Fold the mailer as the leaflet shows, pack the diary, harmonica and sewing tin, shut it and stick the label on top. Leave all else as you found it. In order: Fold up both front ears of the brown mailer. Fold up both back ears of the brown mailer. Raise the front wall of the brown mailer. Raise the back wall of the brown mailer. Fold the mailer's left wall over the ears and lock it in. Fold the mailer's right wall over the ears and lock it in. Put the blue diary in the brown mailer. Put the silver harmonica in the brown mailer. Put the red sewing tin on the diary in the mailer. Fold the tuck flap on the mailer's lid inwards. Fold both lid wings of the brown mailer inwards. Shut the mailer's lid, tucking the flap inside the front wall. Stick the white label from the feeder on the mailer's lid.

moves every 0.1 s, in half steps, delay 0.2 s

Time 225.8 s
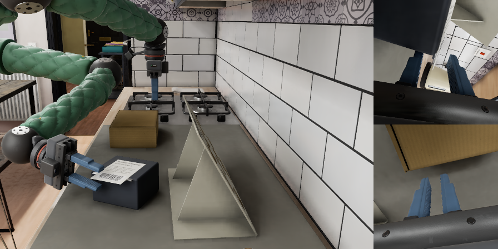C516 R473565546500600500495500600016e417483436 L454585430591521464520402492036e423547571

hold
L498498501
L498496501500500500497
hold
L497496502500500500497
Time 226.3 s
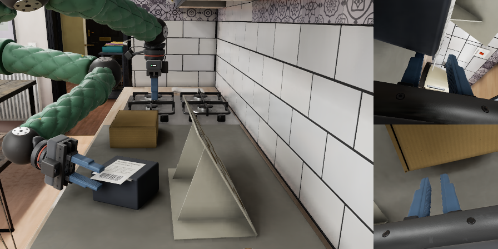C516 R472565546500600500495500600016e416482436 L454584430591520464519402493033e423546571

hold
L497496502500500500497
hold
L498496501500500500497
hold
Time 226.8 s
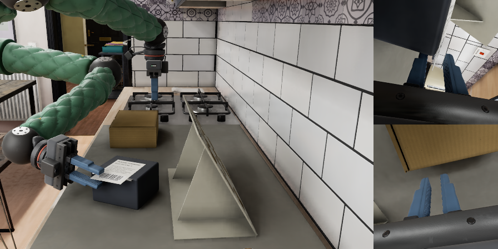C516 R472565546500600500495500600016e416482436 L454584430591521464519402492024e423546571

L497496502500500500497
hold
L497496502500500500497
hold
L498498501500500500497
